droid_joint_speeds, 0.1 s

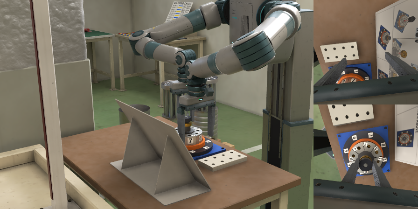R joints 72 15 -101 124 -113 87 24, 380 8 138, 0 0 -100, 100 -4 0, 41. L joints 83 49 -112 131 -113 73 -166, 424 227 138, 0 -1 -100, 95 30 0, 128. Torso joints 886. Base. Camera 1024 1689 725, -28 -92 -28, -95 30 -3

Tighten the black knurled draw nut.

[-0.28, 0.03, 0.29, 0.00, -0.11, 0.31, 1.86, 0.76, 0.00, 0.00, 0.00, 0.01, 0.00, 0.00, 0.01, 0.00, 0.000, 0.000, 0.000, 0.00]
